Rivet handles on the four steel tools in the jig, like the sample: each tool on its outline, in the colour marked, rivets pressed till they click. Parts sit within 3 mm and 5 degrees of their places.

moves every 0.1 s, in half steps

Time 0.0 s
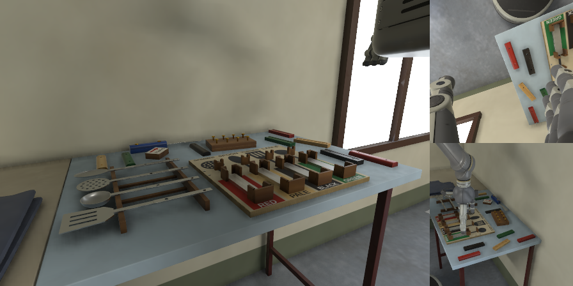C515 R628489418500600500400500497152t500408676i530590678m500590678r470590678e596361345

Rt500501500i500499500m500499500r500499500
R497502503t500509500i500491500m500491500r500491500
R493504508t500512500i500488500m500488500r500488500
R487506516500498500500t500511499i500489499m500489499r500489499
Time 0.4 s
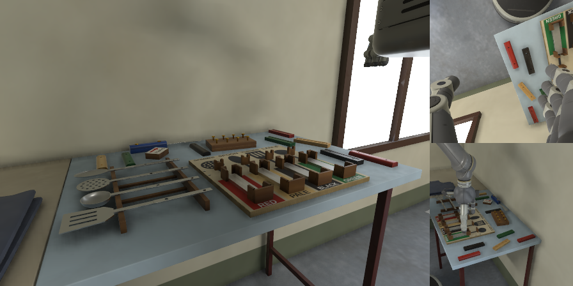C515 R627490419500600500400500497139t500417677i530580679m500580679r470580679e596361346

R483508521500496500500t500508499i500490499m500490499r500490499
R478510528500492500500t500507500i500489500m500489500r500489500
R474512533500488500500t500506500i500488500m500488500r500488500
R471516536500484500500t500507500i500488500m500488500r500488500
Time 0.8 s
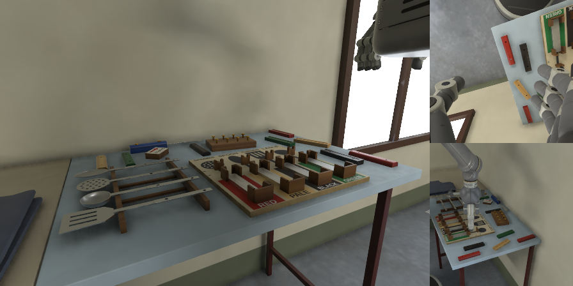C515 R622492425500600500401500489117t500425676i530566678m500566678r470566678e595363351

R470516538500482500500t500507499i500488500m500488500r500488500
R469516541502482501500t500508499i500488500m500488500r500488500
R467516541502480501500t500509500i500488500m500488500r500488500
R467516539500480500500t500510500i500488500m500488500r500488500
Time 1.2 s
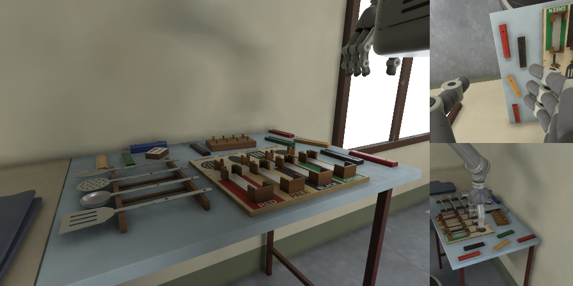C515 R614496434500600500403500474094t500434676i530552678m500552678r470552678e594367357

R467516539500480500500t500511500i500488500m500488500r500488500
R467516541502480501500t500511500i500488500m500488500r500488500
R469516541502480501500t500511500i500488500m500488500r500488500
R469516541500480500500t500510500i500488500m500488500r500488500
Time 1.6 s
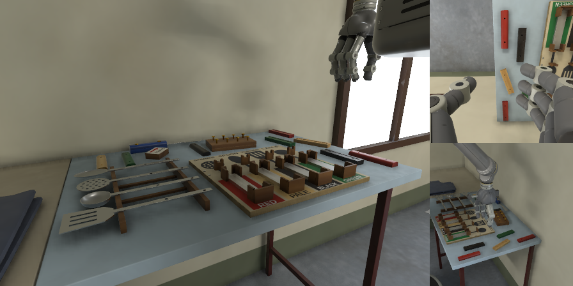C515 R607500443500600500408500460068t500446676i530537678m500537678r470537678e593372364

R467516541500480500500t500512500i500489500m500489500r500489500
R469516539502480501500t500512500i500495500m500495500r500495500
R467516539502480501500t500512500i500496500m500496500r500496500
R469516539502480501500t500512500
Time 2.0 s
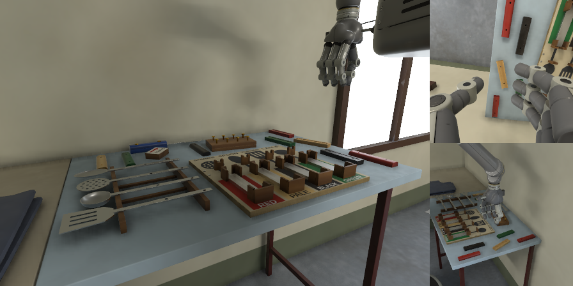C515 R600503452500600500416500446047t500459676i530529678m500529678r470529678e591377371

R467518541502480501500t500504500i500499500m500499500r500499500
R467518541501480498500t500509498i500495499m500495499r500495499
R469518539501480498500t500505500i500499500m500499500r500499500e484530528
R471518536502484501500t500505500i500501500m500501500r500501500e485528526
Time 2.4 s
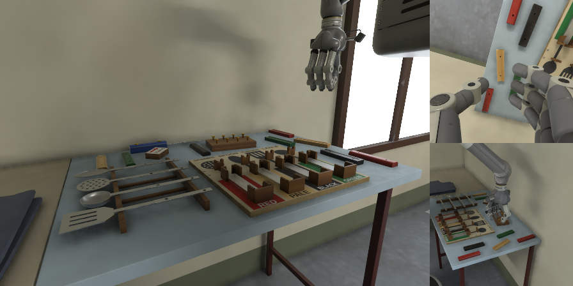C515 R593508461500600500425500434036t500467676i530527678m500527678r470527678e589384378

R475518531502488501500t500507499i500498500m500498500r500498500
R479516526500492500500t500502500i500502500m500502500r500502500
R483518521500496500500i500501500m500501500r500501500
R490516513
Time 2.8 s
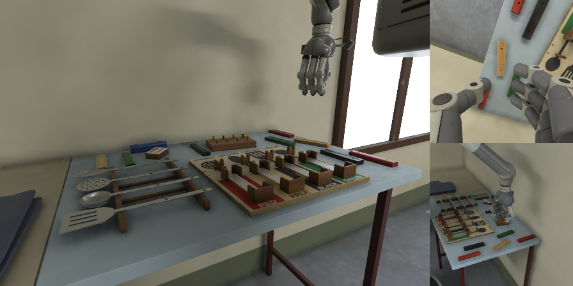C515 R588512467500600499429500430034t500470675i530528678m500528678r470528678e587390383

R496514505
R499508502
hold
hold
hold
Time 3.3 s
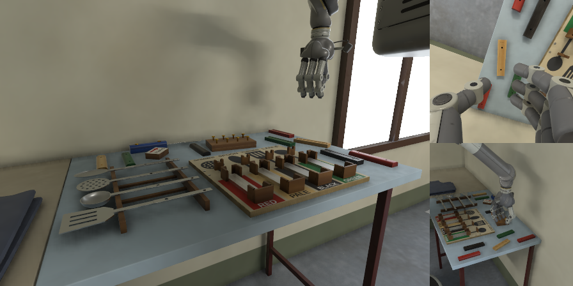C515 R588513467500600500429500430035t500470676i530528678m500528678r470528678e587391384

R500502500
R500508500e500508500
R500520500e501520498
R500532500e501532498
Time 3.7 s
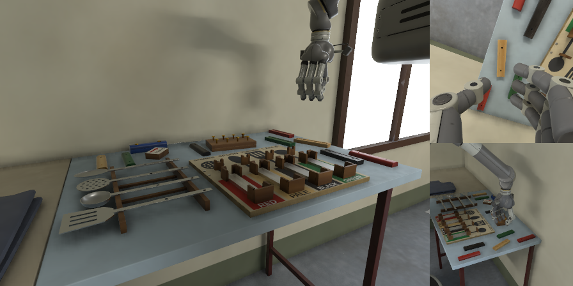C515 R588517467500600500429500430035t500470676i530528678m500528678r470528678e587393384

R500542500e500540500
R500552500e501544503
R500548500e501542503
R502540501e500538500
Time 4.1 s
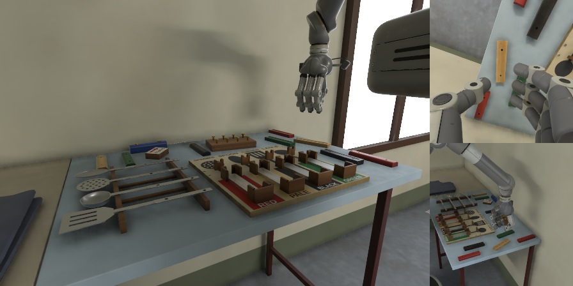C515 R588527467500600500429500430035t500470676i530528678m500528678r470528678e587403385

R502532501e499536497
R500538500e501538498
R500538500e501538498
R501538498e501538498
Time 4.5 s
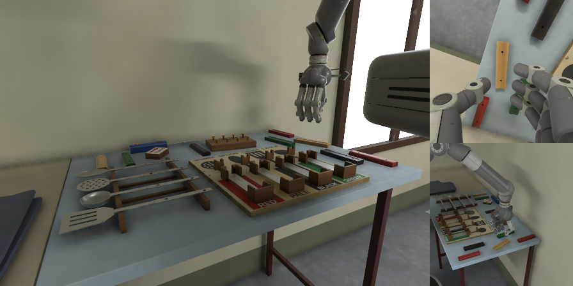C515 R588536467500600500429500430035t500470676i530528678m500528678r470528678e587412384

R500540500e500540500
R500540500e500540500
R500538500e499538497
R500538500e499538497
